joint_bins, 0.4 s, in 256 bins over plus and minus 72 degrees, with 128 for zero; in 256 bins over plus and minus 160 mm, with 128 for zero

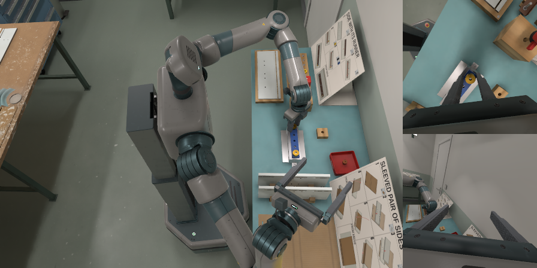R joints 33 48 43 134 -77 89 -2, 446 -365 1416, 73 67 -12, 68 -71 18, 128. L joints 86 28 -107 112 -101 74 -148, 519 93 925, 0 0 -100, 81 59 0, 41. Torso joints 810. Base. Camera 172 -716 2300, -6 52 -85, 99 -8 -12

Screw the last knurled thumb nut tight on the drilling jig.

128 128 128 128 128 128 128 255 123 129 135 128 125 134 212 81 128 128 128 128
